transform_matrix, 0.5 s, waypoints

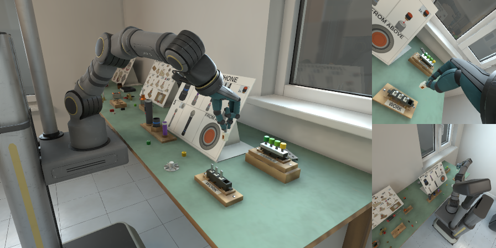R 315 -482 181, 7 0 -100, 99 -13 7, 0, tips 13 33 104, 14 45 106, 5 37 56. Base. Camera -62 -899 379, 50 80 -33, 85 -53 -1
matrix: 0.126 0.990 0.070 0.315 0.992 -0.126 0.001 -0.482 0.010 0.069 -0.998 0.181; gripper: 0.000; thumb: 0.013 0.033 0.104; index: 0.014 0.045 0.106; middle: 0.005 0.037 0.056
base: 0.000 0.000 0.000

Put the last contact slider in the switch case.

matrix: 0.094 0.993 0.074 0.297 0.996 -0.094 -0.002 -0.511 0.005 0.074 -0.997 0.088; thumb: 0.014 0.038 0.102; index: 0.015 0.039 0.103
